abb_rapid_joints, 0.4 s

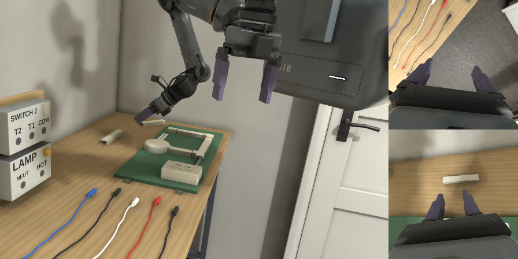R joints -5 108 -107 128 73 -38 -78, 104 -623 98, 49 -56 -67, -76 -65 -1, 44. L joints 128 11 -97 120 -69 31 -91, 319 -21 334, 1 -3 -100, -91 42 -2, 94. Torso joints 577. Base. Camera 849 361 451, -70 -65 -29, -71 70 12
T_ROB_R: MoveAbsJ [-5.1,108.0,-107.5,127.9,72.5,-38.2,-78.0], vmax, fine, tool0;
T_ROB_R: g_MoveTo 44.2;
T_ROB_L: MoveAbsJ [127.7,10.8,-96.7,119.8,-69.2,31.0,-91.5], vmax, fine, tool0;
T_ROB_L: g_MoveTo 94.0;
Set_torso [576.7];
Set_base [0.0,0.0,0.0];

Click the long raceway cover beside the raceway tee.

T_ROB_R: MoveAbsJ [-4.0,112.8,-103.5,129.1,55.7,-49.9,-55.0], vmax, fine, tool0;
T_ROB_R: g_MoveTo 56.0;
Set_base [-0.1,0.1,0.0];
